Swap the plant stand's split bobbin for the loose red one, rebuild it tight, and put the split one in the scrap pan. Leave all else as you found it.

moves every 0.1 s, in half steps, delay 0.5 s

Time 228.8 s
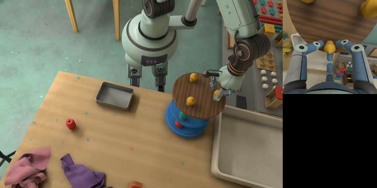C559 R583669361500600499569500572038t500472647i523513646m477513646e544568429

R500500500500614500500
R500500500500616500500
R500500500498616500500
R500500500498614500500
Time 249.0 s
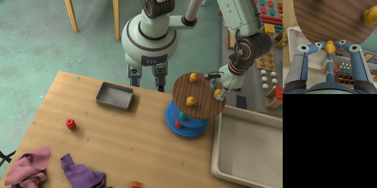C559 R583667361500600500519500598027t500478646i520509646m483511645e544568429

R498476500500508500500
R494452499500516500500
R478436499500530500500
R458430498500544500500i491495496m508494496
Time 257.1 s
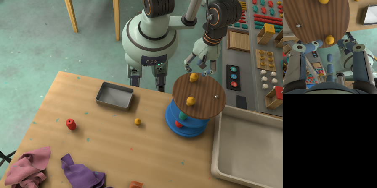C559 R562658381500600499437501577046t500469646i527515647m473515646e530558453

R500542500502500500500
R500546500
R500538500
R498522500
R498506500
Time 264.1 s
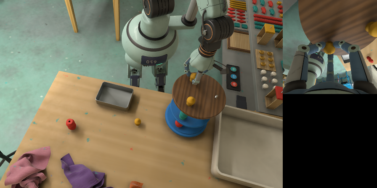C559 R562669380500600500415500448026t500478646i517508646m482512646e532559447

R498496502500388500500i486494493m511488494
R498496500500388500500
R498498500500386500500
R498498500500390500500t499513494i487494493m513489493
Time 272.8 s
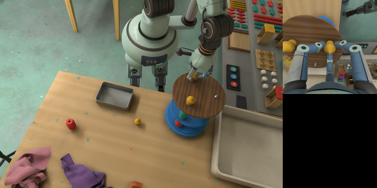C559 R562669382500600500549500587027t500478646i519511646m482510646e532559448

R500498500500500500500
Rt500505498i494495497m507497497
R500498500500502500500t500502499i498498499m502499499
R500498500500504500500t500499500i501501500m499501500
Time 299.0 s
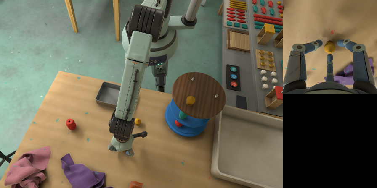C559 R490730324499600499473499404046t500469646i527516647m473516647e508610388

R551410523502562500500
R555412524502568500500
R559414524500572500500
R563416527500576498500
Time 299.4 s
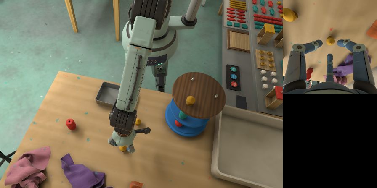C559 R494713326500600499455499411046t500469646i527516647m473516647e511598394

R565420529502578498500
R567420529502582498500
R567424529500580500500
R570424532500582500500
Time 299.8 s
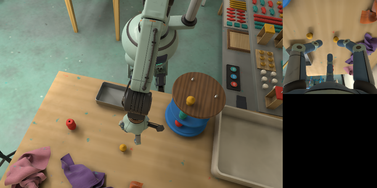C559 R506693331499600499417498444046t500469646i527516647m473516647e518584404

R572426532502580498500
R574428532502578498500
R578432533502574500500
R578440535500568500500
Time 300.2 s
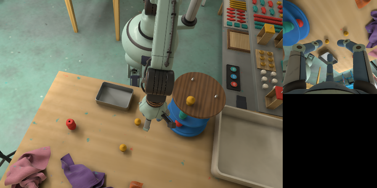C559 R518678336500600499400500493046t500469646i527516647m473516647e523576412

R578450535500560498500
R572466532502550498500
R557492524502538498500
R538518515500526500500
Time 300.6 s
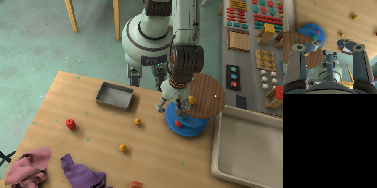C559 R534662344500600499413500550046t500469646i527516647m473516647e528569424

R519534507500516500500
R506536503500508498500
R502522500500504498500
R500508500
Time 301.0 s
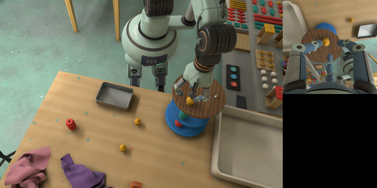C559 R552653352500600499444500583046t500469646i527516647m473516647e533564433

hold
hold
R500522502
R500542502500498502500
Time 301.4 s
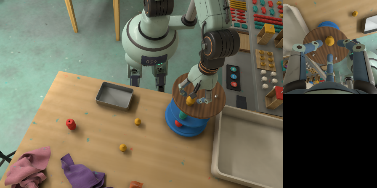C559 R555659353500600499451501587046t500469646i527516647m473516647e534565431

R502548500
R502540500500500500500
R500522500
hold
hold
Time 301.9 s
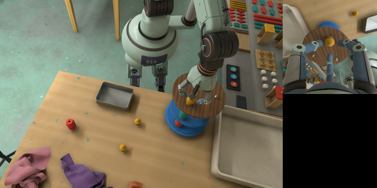C559 R555662353500600499451501587046t500469646i527516647m473516647e534566430

R500500500
Rt500504500i496498500m504497500
hold
Rt500504500i496498500m504497500
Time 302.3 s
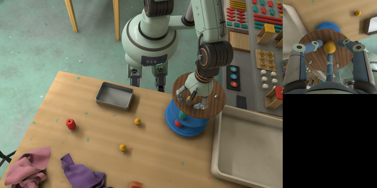C559 R555669353500600500450500587046t500469646i527516647m473516647e535567428

Rt500504500i496497500m504498500
Rt500504500i496497500m504498500
Rt500504500i496497500m504498500
Rt500504501i496498500m504498500
Rt500499500i495498500m504498500
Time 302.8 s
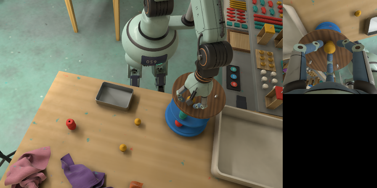C559 R555669353500600499450501587039t500472646i524514647m476514647e535567428

Rt500502499i495498498m504497498
Rt500510496i488493494m512493494
R500502500t500516493i481489489m520489489
Rt500517492i479488487m521488487
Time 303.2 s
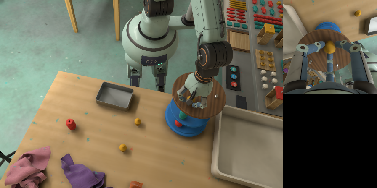C559 R555669353500600499450501587029t500477647i519511647m480511647e535567428

Ri480488488m521488488
R502502500
R502502502500498500500m520488488
R502502502500490500500
R502502502500482500500
R502502502500480500500
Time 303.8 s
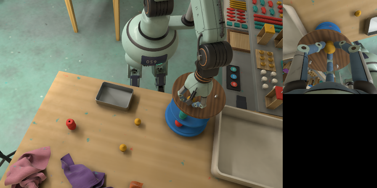C559 R555669353500600499450501587026t500479646i517510646m482510646e535567428

R502502502500480500500
R502502502500482500500
R502502500500484500500i482485488m521492489
R502502500500486500500
R502502502500488500500
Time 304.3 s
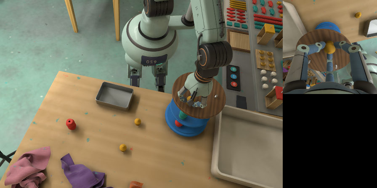C559 R555669353500600499445501583026t500478646i517511646m482509646e535567428

R502502502500490500500i484483488m522494489
R502502500502490500500
R502502500502490500500i484481488m523495489
R502502500500488500500
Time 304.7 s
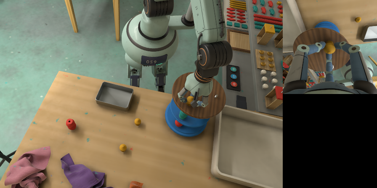C559 R555669353500600499434501575025t500479646i516512646m481508646e535567428

R502502502500486500500i485480489m523497490
R502502500500486500500
R502502500500484500500i486479488
R502502500500480500500i486478488m524498490
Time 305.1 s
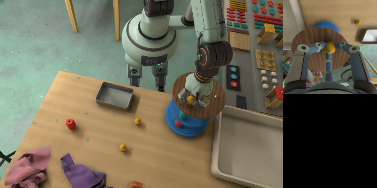C559 R555669353500600499429500570025t500479646i516513646m481507645e535567428

R502502500500478500500
R502502500500480500500i486477488m524499490
R500502500500488498500
hold
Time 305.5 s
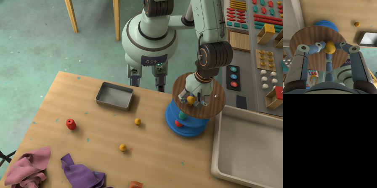C559 R555669353500600499423500564025t500479646i516513646m481507645e535567428

R500502498m520496490
R501502496500498500500i481482488m517494491
hold
Ri479484487m514492492
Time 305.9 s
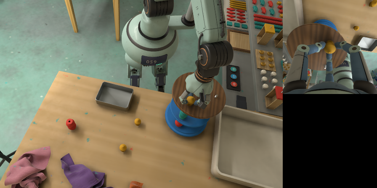C559 R555669353500600499415500553025t500479646i519511646m483509645e535567428

Rt500515493i480485488m512492493
R499500496t500514494i481486490m511493494
R499500494500492500500t500513494i482486490m510493495
R499500494500452500500i483487491m509494495
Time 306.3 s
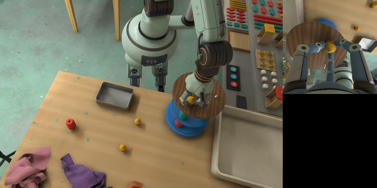C559 R555669354500600499415500552026t500478646i522508646m487512645e535567428

R499500496500408500500t500513494i484487491m509494495
R498500498500388500500m508494495
R500500498500384500500t500512495i485487492
R501500496500382500500
R503500496500382498500i485487492m508495496
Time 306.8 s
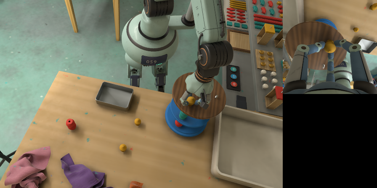C559 R555669353500600499408500538026t500478646i521509646m486511645e535567428

R502500498500382498500
R502500500500382500500i486487492
R504500501500384500500m508495496
R504500501500382500500
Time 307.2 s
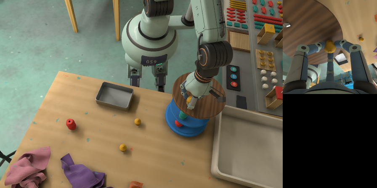C559 R554669353499600499411499455026t500478646i520510646m485511645e535567428

R502500502500384500500
R502500502502382500500
R502500502502382500500
R500500502500382500500t501512495m507494497
